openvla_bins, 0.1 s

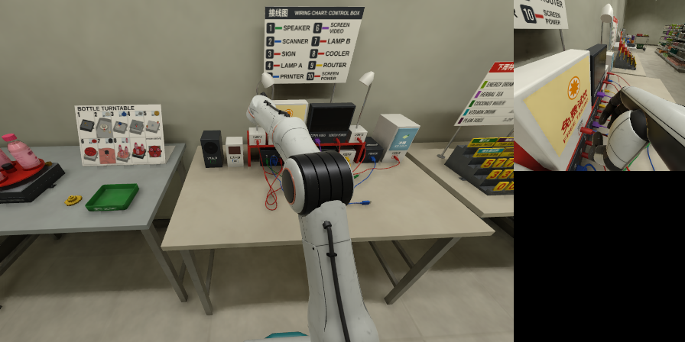R 144 -135 931, -1 36 93, 100 -2 2, 7, tips 24 46 155, 25 88 157, 9 62 105, -14 57 93, -30 56 85. Base. Head -3 37. Camera 622, 0 -80 -60

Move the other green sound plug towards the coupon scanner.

129 131 118 126 126 124 14 128 128 128 128 128 128 128 128 128 128 128 128 128 128 128 128 128 128 128 128
